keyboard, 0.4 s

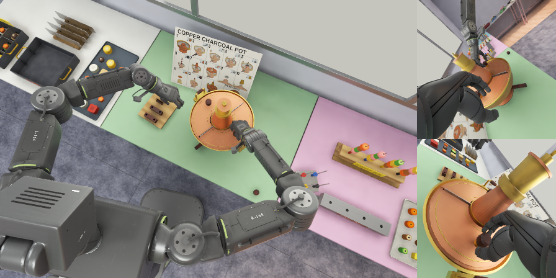R 118 1039 307, 1 100 -2, -39 2 92, 31, tips 13 17 104, 20 61 106, 5 61 105, -8 34 54, -18 33 48. L -149 965 412, 9 100 -3, -95 9 30, 37, tips 13 -15 104, 20 -64 105, 6 -65 105, -8 -33 55, -18 -33 50. Base. Camera 1228, 0 96 26, 100 0 0

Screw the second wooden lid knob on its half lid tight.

R> r1 w1 i1 q8 x1 ring 0 0 1 L> x1
